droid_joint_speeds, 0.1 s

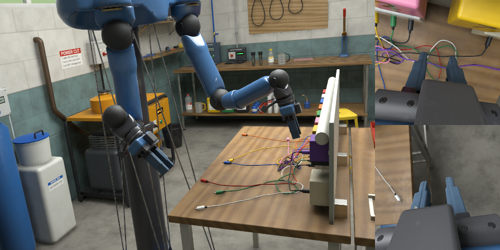R joints 52 -9 129 40 -99 -56, 392 -387 252, 65 20 -73, 30 -95 0, 28. L joints -9 21 95 -6 -101 23, 597 157 217, 26 7 -96, 27 -96 0, 34. Torso joints 841. Base. Camera 1127 -1192 681, -60 76 -27, 80 59 -10

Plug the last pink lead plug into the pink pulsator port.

[0.00, -0.01, 0.01, 0.00, 0.00, 0.00, 0.70, 0.46, -0.38, 0.37, -0.03, 0.01, 0.20, 0.63, 0.000, 0.000, 0.000, 0.00]
